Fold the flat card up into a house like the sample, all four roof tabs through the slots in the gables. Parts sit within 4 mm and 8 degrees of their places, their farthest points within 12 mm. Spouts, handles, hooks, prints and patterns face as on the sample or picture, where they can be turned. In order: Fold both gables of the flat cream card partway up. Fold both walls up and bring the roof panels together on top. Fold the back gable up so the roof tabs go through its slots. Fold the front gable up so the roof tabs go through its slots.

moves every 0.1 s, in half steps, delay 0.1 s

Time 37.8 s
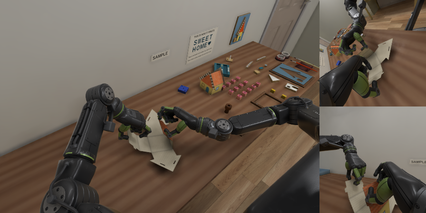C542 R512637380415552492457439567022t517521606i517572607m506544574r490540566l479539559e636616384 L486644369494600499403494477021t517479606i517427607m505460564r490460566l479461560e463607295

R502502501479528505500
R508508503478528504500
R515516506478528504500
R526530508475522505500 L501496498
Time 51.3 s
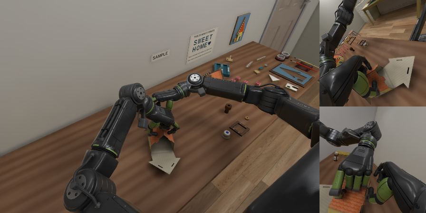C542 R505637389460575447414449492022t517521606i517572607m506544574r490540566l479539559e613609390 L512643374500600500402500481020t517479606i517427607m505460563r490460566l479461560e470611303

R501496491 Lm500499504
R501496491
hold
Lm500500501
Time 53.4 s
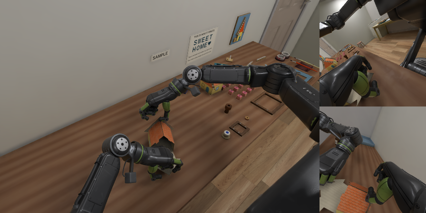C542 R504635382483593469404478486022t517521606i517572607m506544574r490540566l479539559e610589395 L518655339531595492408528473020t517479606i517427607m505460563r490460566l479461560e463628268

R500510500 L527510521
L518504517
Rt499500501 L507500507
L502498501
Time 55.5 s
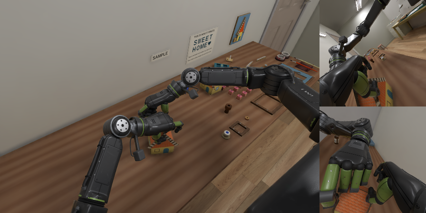C542 R503637382482594470404477486022t516521607i517572607m506544574r490540566l479539559e609591394 L520637368542587527420549467020t517479606i517427607m505460563r490460566l479461560e467628280

hold
hold
R504500498t500498500i500502500 L498496496t499501500i500499500m500499503
R513478499t498488507i498512509 L489488480t497511508i498488510m501496511
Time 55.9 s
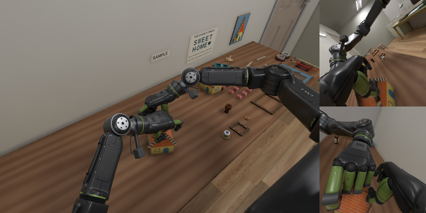C542 R503637382482594470404477486022t516521607i517572607m506544574r490540566l479539559e609590394 L520637369541587527419549467020t517479606i517427607m505460563r490460566l479461560e468628281

R528454502t495482512i499510509 L476478464t497517512i498490510
R552438502t499489509i499508507 L453462463t498511509i499491507
R575440503t501498503i500503503e571470502 L434448469t500503503i500497502
R586454505t502502500e579472498 L429442481
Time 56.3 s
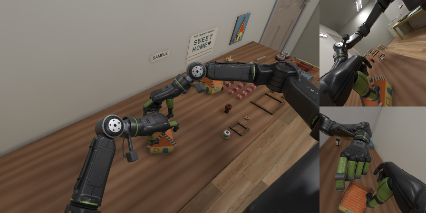C542 R510629383482594470404477486043t513506617i515583616m506544574r490540566l479539559e616587395 L513632364541587528419549467042t514493617i515416617m506456574r490460566l479461560e464626276

R584470504t501502500i500501501 L435446489
R571484502 L444454493
R554488503 L456462494
R532496500 L476480496
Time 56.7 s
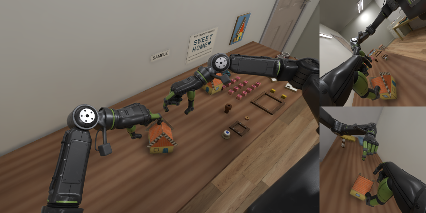C542 R527621384482594470404477487041t515508617i515585618m506544574r490540566l479539559e633583394 L499620361541587528419549467041t515492617i515415618m506456574r490460566l479461560e459619274

L493492500
R501498498
hold
hold
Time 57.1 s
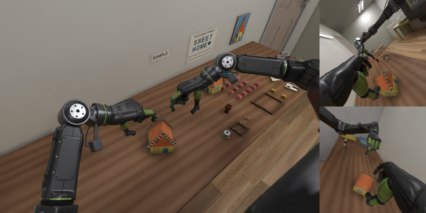C542 R531621384482594470404477486041t515508617i515585618m506544574r490540566l479539559e636583393 L495618360542587527419549467041t515492617i515415618m506456574r490460566l479461560e458618275

hold
L502500497
hold
hold
hold
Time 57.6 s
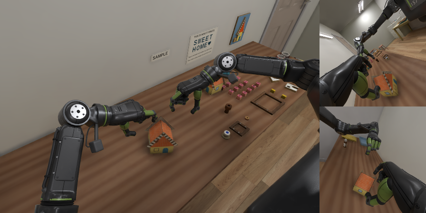C542 R531621384482594469404477486041t515508617i515585618m506544574r490540566l479539559e636583393 L496618360542587527419549467041t515492617i515415618m506456574r490460566l479461560e458618275

hold
hold
hold
hold
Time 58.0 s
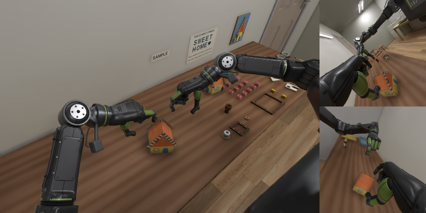C542 R531621384482594469404477486041t515508617i515585618m506544574r490540566l479539559e636583393 L496618360542587527419549467041t515492617i515415618m506456574r490460566l479461560e458618275

hold
hold
hold
hold
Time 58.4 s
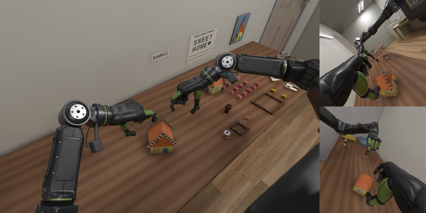C542 R531621384482594469404477486041t515508617i515585618m506544574r490540566l479539559e636583393 L496618360542587527419549467041t515492617i515415618m506456574r490460566l479461560e458618275

done
